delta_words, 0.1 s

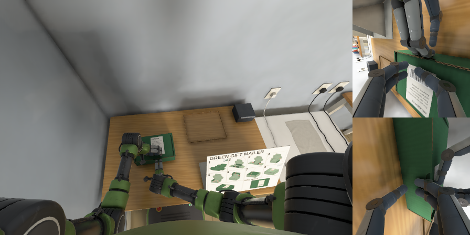R -100 976 255, -12 59 80, -8 -81 58, 14, tips 0 -16 145, 12 15 146, -12 15 147. L -105 923 306, 69 72 5, -72 70 -6, 12, tips 0 15 145, 12 -14 146, -12 -14 146. Base. Camera 1023, 0 86 51, 100 0 0

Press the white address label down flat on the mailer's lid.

R right 0 open 1t500500500i500500500m500500500 L down 3 away 7 open 1t500502501i500500500m500500500 B500500500
